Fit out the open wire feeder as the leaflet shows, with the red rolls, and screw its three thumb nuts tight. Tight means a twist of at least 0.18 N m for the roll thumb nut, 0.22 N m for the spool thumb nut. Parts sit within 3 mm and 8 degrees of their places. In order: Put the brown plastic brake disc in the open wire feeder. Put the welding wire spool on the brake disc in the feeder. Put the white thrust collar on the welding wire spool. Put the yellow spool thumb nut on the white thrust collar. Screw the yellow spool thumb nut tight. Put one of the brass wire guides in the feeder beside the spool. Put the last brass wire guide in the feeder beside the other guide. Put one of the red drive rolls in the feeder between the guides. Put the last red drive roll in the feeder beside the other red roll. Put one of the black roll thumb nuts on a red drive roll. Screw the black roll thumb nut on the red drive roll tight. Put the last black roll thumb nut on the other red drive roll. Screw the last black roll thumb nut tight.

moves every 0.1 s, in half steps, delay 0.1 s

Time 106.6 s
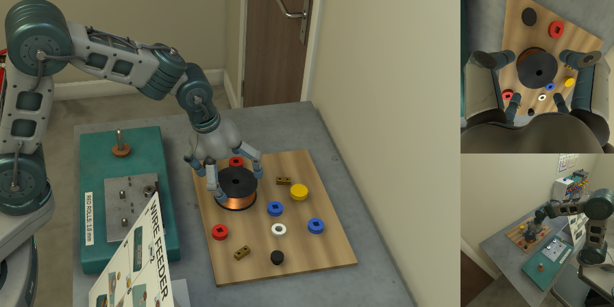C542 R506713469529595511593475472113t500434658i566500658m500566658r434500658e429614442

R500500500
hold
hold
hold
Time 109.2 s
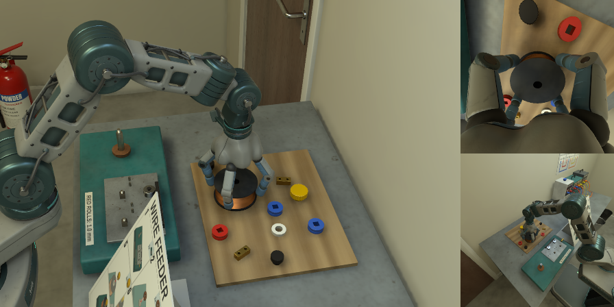C542 R510725471500600500597500474091t500446658i557500658m500556658r444500658e450626447

Rt500505500i495500500m500495500r505500500
Rt500500499i495500500m500500499r505500500
Rt500501500i499500500m500499500r501500500
Rt500512498i483500497m500482497r517500497
Rt500524495i466500491m500465491r534500491
Rt500531490i455500483m500454483r545500483
Rm500455484
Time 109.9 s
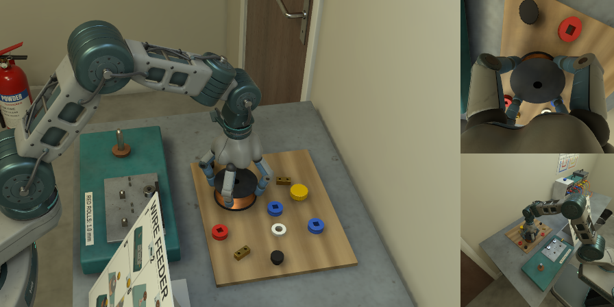C542 R509725471500600500597500474084t500449657i552500658m500553657r449500658e450626447

Rt500529491
Ri457500484
hold
hold
R502496501
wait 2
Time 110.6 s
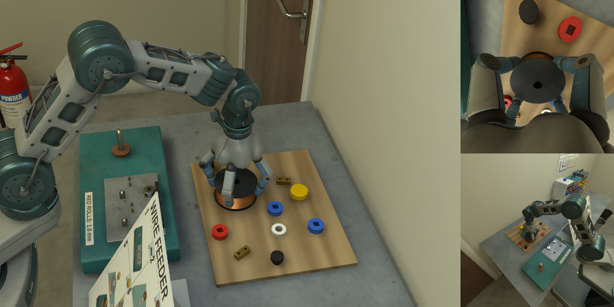C542 R510725471500600500597500474084t500450657i552500657m500552657r449500657e450626447

hold
R500484500
R498470499
R487458503501496496500
R473446507505492491500
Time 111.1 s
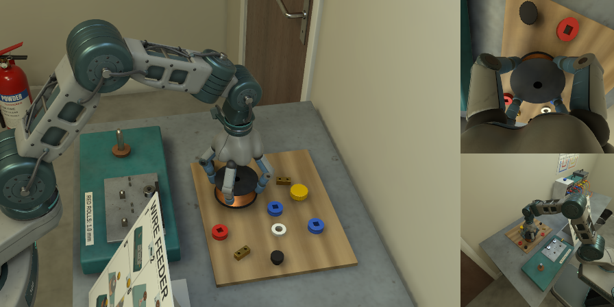C542 R508720471501600501597499475084t500450657i552500657m500552657r449500657e448624447

R463448513507486483500
R460452512508480477500
R453460514509476475500
R451460514509476473500
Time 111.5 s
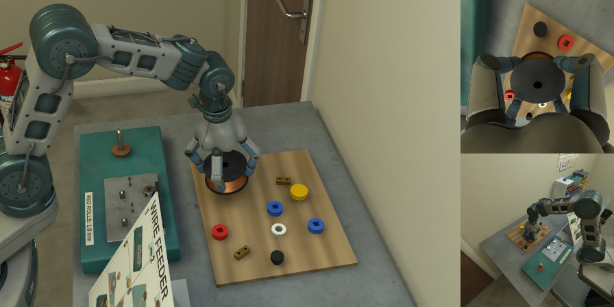C542 R501712474515599507598486487084t500450657i552500657m500552657r449500657e432616444

R446460516507476473500
R446462516507476473500
R446464516507476473500
R446464515506476477500
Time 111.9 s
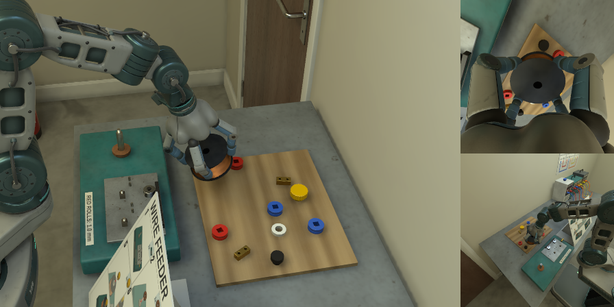C542 R489705479534592519593464505084t500450657i552500657m500552657r449500657e412610440

R446464516503476482500e421494485
R443466518497474487500
R436464524494470492500
R427460526490466497500
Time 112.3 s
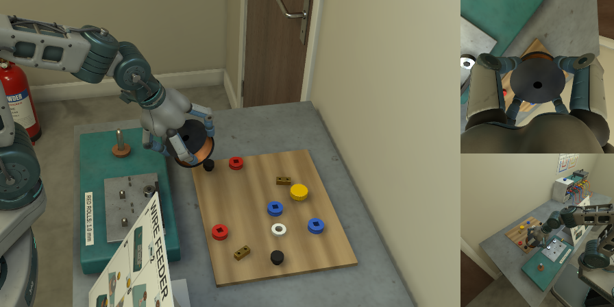C542 R479700482538589524588457521084t500450657i552500657m500552657r449500657e397610436

R422460527490466499500
R422462527490466499500
R434470524491470502500
R447476519490476506500
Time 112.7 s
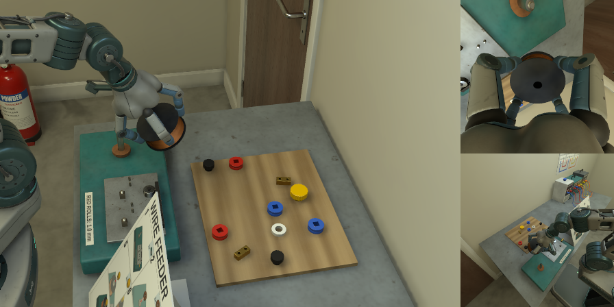C542 R463693488532591526579459545084t500450657i552500657m500552657r449500657e386611431

R458480518484480512500
R460482518480482520500
R460486518477482523500
R460490518477482523500
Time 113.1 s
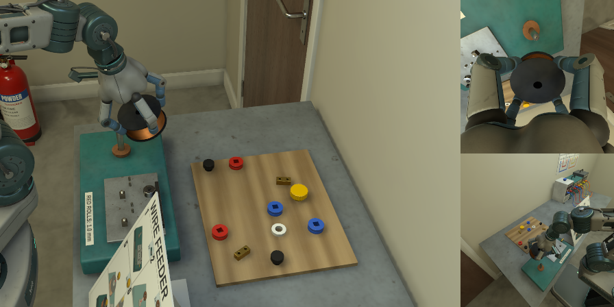C542 R454691491518597517576475560084t500450657i552500657m500552657r449500657e390610434

R458492518478482521500
R460496518478482521500
R463504515483484518500
R468512512488488513500
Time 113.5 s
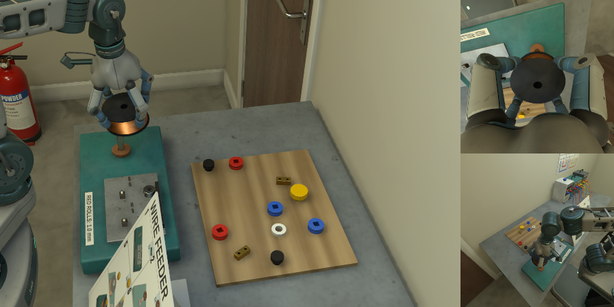C542 R445691495503600503569496572084t500450657i552500657m500552657r449500657e396609441

R478516506494494507500
R484514504
R494506500
R498498499500500500500
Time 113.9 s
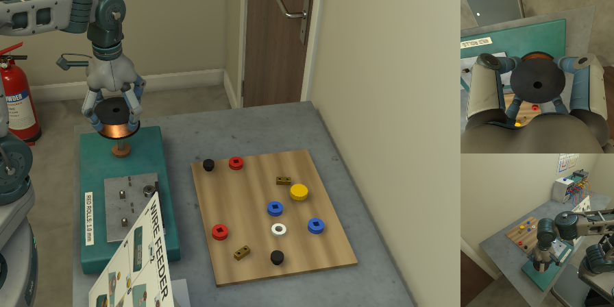C542 R442695496500600500567500574084t500450657i552500657m500552657r449500657e397610443

hold
hold
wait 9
R499496498
R499500498
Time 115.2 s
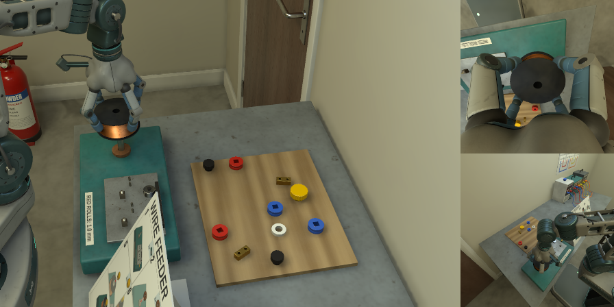C542 R442696496499600500567501574084t500450657i552500657m500552657r449500657e397610443

R499504498
R501508498
R501510498
R501512498
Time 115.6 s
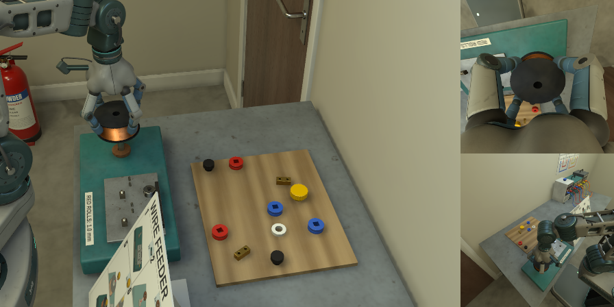C542 R442698496499600500567501574084t500450657i552500657m500552657r449500657e398610444

R498510499
R498508499
hold
R501496498
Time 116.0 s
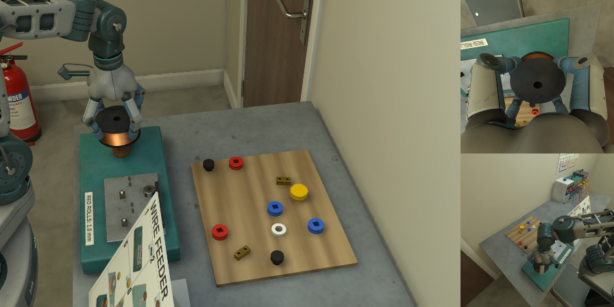C542 R442701496499600500567501574084t500450657i552500657m500552657r449500657e398610445

hold
hold
R500506500
R498520499
R499536498
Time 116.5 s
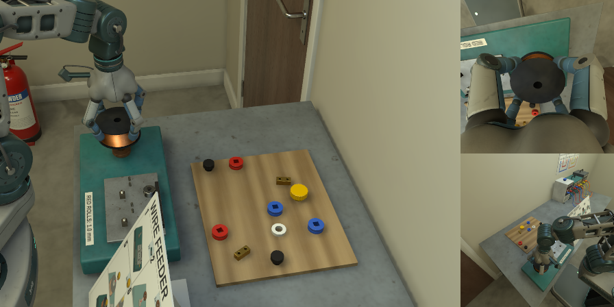C542 R442703496499600500567501574084t500450657i552500657m500552657r449500657e399610446

R501540498
R501532498
R498518499
R498504499
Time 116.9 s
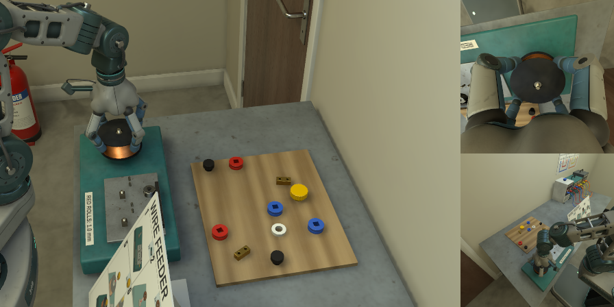C542 R442712496499600500567501574084t500450657i552500657m500552657r449500657e402610449

Rt500528492m499456484
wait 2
R501500498t500515497i477500495m499476495r523500494
Rt500500499i499500500m500500501r500500499
Rt500498500i502500500m500502500r498500500
R501500498500500500500t500496500i504500500m500504500r496500500
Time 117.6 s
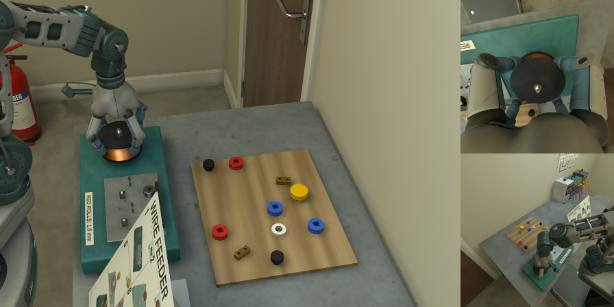C542 R442712496500600500567500574088t500448657i554500658m500554658r447500657e402610449

Rt500490500i510500499m500510499r490500500
Rt500486500i513500499m500513499r487500500
Rt500490501i509500500m500508500r491500500
Rt500496500m500503500
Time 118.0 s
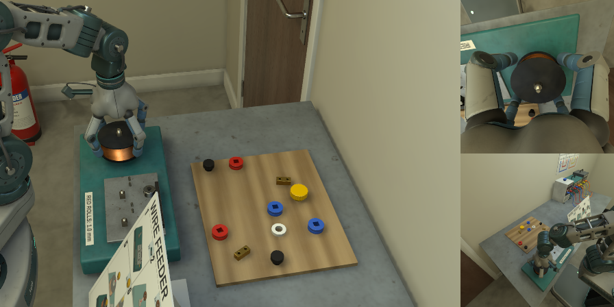C542 R442712496500600500567500574111t500435657i564500657m500565657r436500657e402610448

Ri500500501
Rt500501500i499500500
Ri499500500
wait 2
R500486500
R502472499
R512456493503500497500
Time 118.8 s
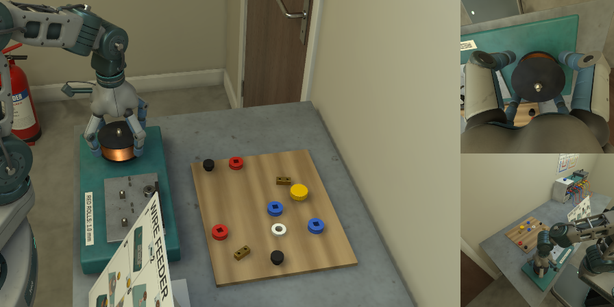C542 R442710496500600500567500574110t500435657i564500657m500565657r436500657e401610447

R525446484506500493500
R548448469512500487500e472498457
R567456458518500478500t500506500i494500500m500494500r506500500e467500452
R578470450522500473500t500512500i488500500m500488500r512500500
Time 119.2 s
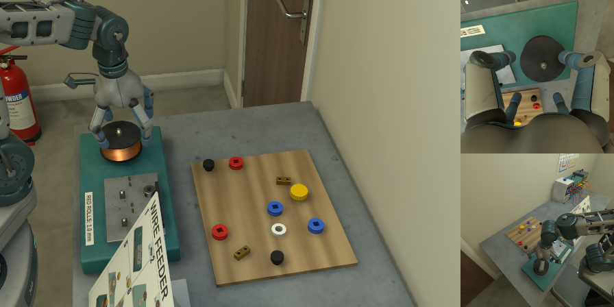C542 R454699489512599511566484573105t500438657i562500657m500563657r438500657e396610439

R580480449521500468500t500512500i488500500m500488500r512500500
R578490450517500467500t500512500i488500500m500488500r512500500
R575496454515502467500t500512500i488500500m500488500r512500500
R570502455513502468500t500512500i488500500m500488500r512500500
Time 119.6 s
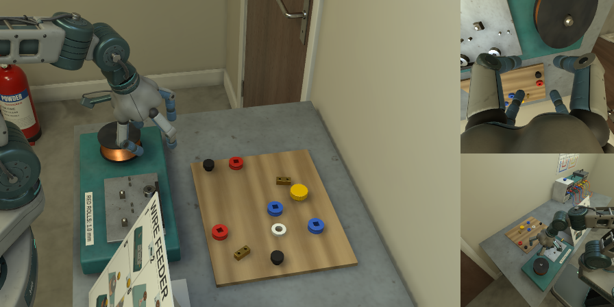C542 R468697481531592522561463570080t500452657i550500658m500550657r450500658e391611431

R565504459510502470500t500512500i488500500m500488500r512500500
R564506461504502478500t500512500i488500500m500488500r512500500
R569508459498504485500t500510500i488500500m500488500r512500500
R581512453495504488500t500505500i495500500m500495500r505500500
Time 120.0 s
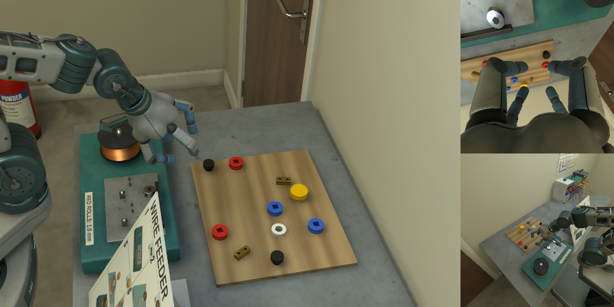C542 R483698472546585525555451568051t500466658i536500658m500536657r464500658e394611430

R588516449492504490500t500503500i495500500m500495500r505500500
R591520448492504490500t500503499i496500499m500497499r504500499
R588522449492502490500t500507498i490500497m500490497r510500497
R579522453494502492500t500502499i497500499m500497499r503500499
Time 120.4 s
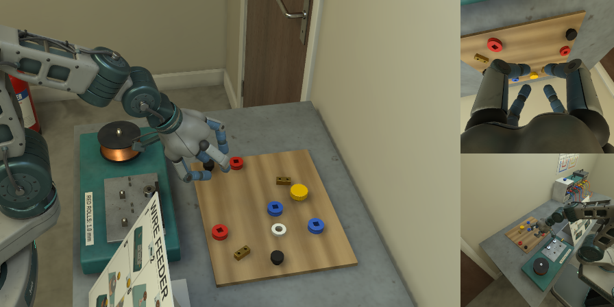C542 R502702461553583519553450569041t500471657i530500657m500531657r470500657e409610431

R569520459494502498500t500504499i493500498m500493498r507500498
R566524464490502508500t500496502i504500502m500503502r496500502
R568526464487502517500
R571530461486502527500
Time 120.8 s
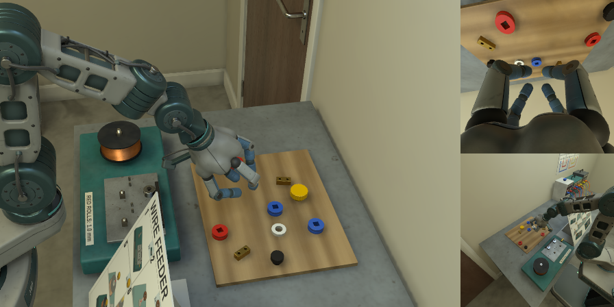C542 R516707453548587513556458572039t500471657i528500657m500528657r472500657e426611431

R571534461488502530500t500499500
R563538465491502525500i501500500
R551538472495502517500
R534530480497500510500
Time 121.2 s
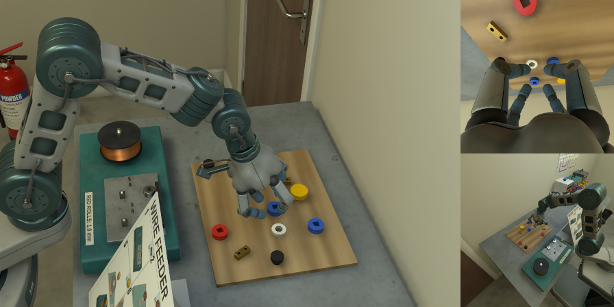C542 R529715446532595506563474573041t500470658i531500658m500530658r470500658e447617430

R522520487
R510510494
hold
hold
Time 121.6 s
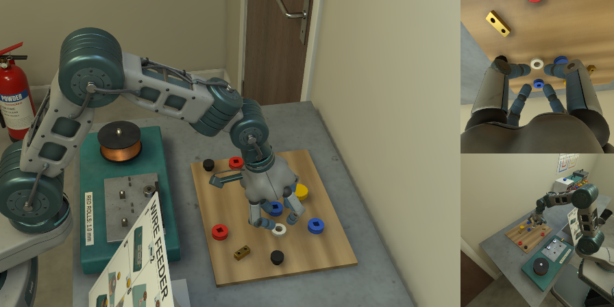C542 R532717444530595506563476574041t500470657i531500658m500530658r469500658e451619429

hold
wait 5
R500504500499500502500
R502508501498500506500
R504512501498500514500
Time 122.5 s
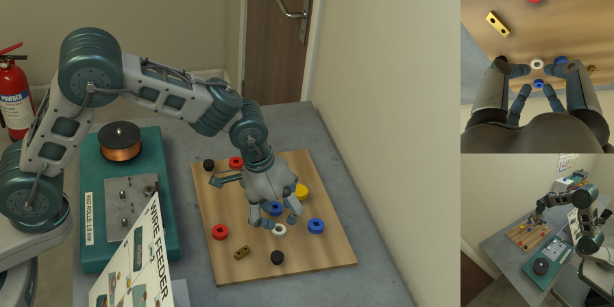C542 R532718444529595505563476574041t500470657i531500658m500530658r469500658e452620430

R506516502496500522500
R508520502495500528500
R508524502494500529500
R506522502495502526500
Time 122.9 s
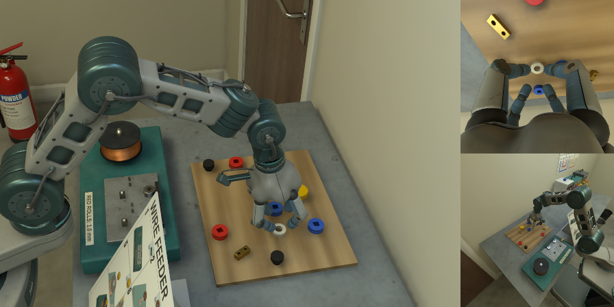C542 R533722444511599502566492574042t500470657i531500658m500530658r469500658e462627430

R504518501497502520500
R502516501499500512500
R500520500500500506500t500506500i494500500m500494500r507500500
R500520500t500512500i488500500m500488500r513500500
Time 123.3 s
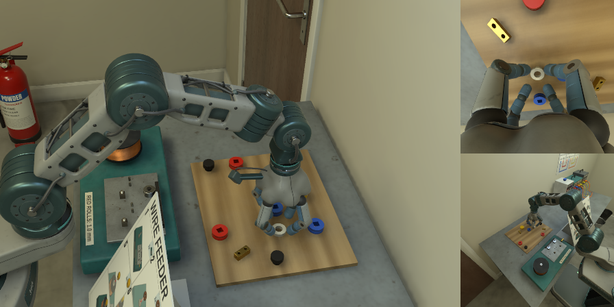C542 R533725444501600500567500574041t500470657i531500658m500530658r469500658e468633430

R500518500500500500500t500512500i488500500m500487500r513500500
Rt500512500i487500500m500487500r513500500
Rt500503498i495500497m500494497r506500497
Rt500504497i493500496m500493496r507500496
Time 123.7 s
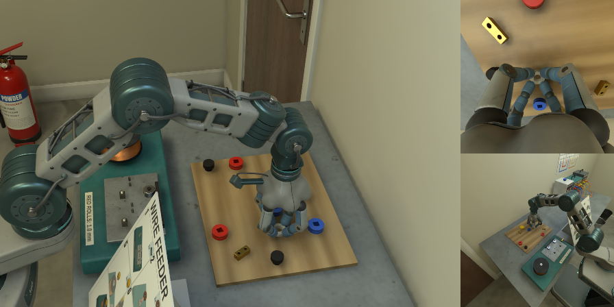C542 R533728444500600500568500574018t500482658i519500658m500519659r481500659e469633431

R500506500t500507497i489500495m500489495r512500495
Rt500507498i490500496m500490496r510500496
Rt500508498i489500496m500489496r511500496
Ri488500494m500488494r512500494
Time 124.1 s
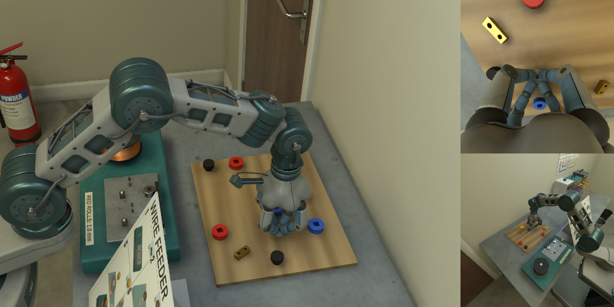C542 R533728444500600500568500574012t500485657i516500657m500516657r485500657e469633431

Rt500509496i487500494m500487493r514500493
Ri486500493m500485493
Rt500511495i484500492m500484492r516500492
Rt500511494i483500491m500483491r517500491
Rt500512494i482500491m500482490r518500490
Rt500513493i481500489m500481489r519500489
Rt500514493i480500489m500480488r520500488
Ri479500488m500479488r522500488
Rt500515492i478500487m500477487r523500487
Rt500516491i476500486m500476486r524500486
R500500500t500517491i475500485m500475485r525500485
R500490500t500517490i474500484m500474484r526500484
R491476504500498500500t500518490m500473483r527500483
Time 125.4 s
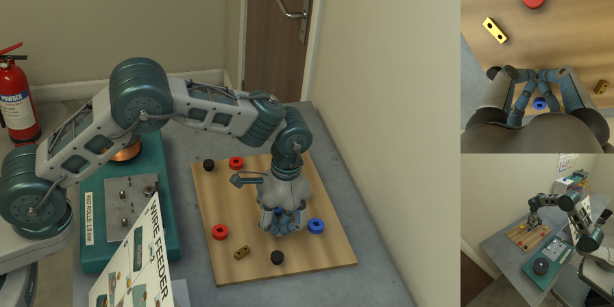C542 R533727445500600500568500574012t500485657i516500657m500515657r485500657e468633431

R477464510501496496500i473500483
R466462520503492490500
R458468524504484485500
R454474525504478478500
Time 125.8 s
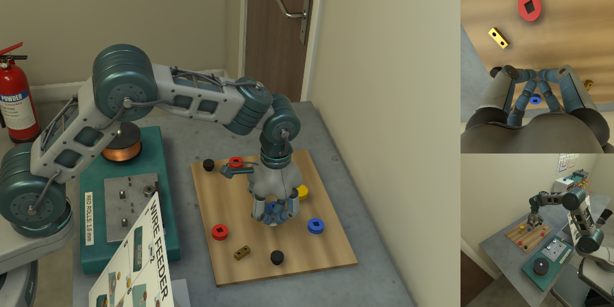C542 R527720448507600502562494578012t500485657i516500657m500515657r485500657e459625431

R450476526503476474500
R447476527503476474500e411456509
R447476527503476474500e411462507
R447478527503474474500
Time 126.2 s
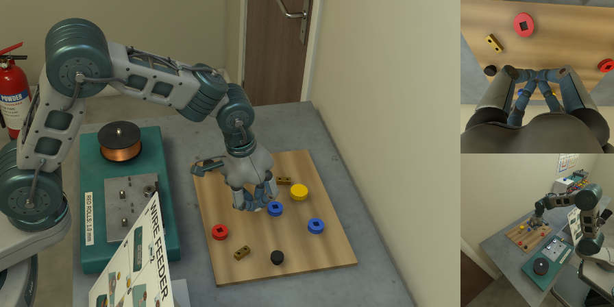C542 R517715454525596508545481587012t500485657i516500657m500515657r485500657e441615433

R447480527503474474500
R447482527503476474500
R445482529503476474500
R445482529500474475500
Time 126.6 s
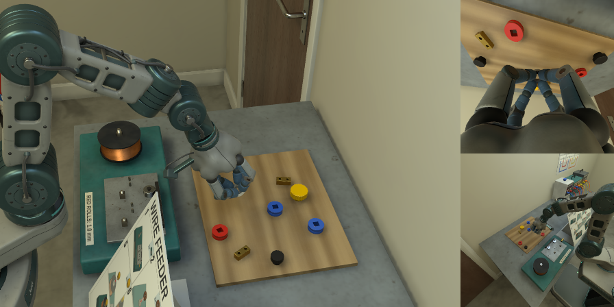C542 R506711460542589516524472593012t500485657i516500657m500515657r485500657e423610431

R445482529500474477500
R442480532498474483500
R434478536494472490500
R429478539490468497500
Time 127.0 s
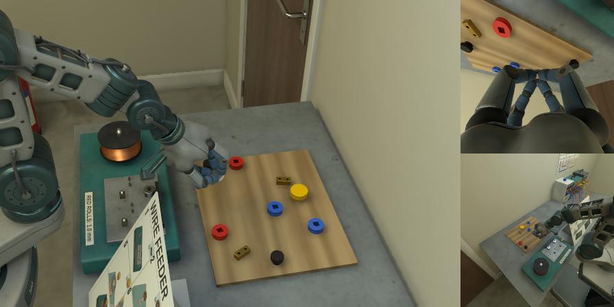C542 R494707467549584524502472596012t500485657i516500657m500515657r485500657e408610429

R426478542488464499500
R426478544488464499500e436508493
R424480544487464501500e437508502
R429482541487468503500e450506501
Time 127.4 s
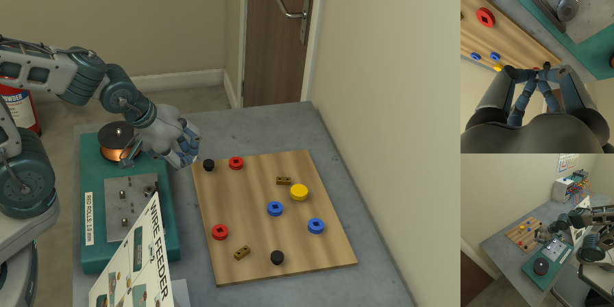C542 R477702476544585528476481595012t500485657i516500657m500515657r485500657e394611427

R438482537486470507500e469504498
R448486532484474512500e493498502
R455488529480476520500
R457490528478478521500
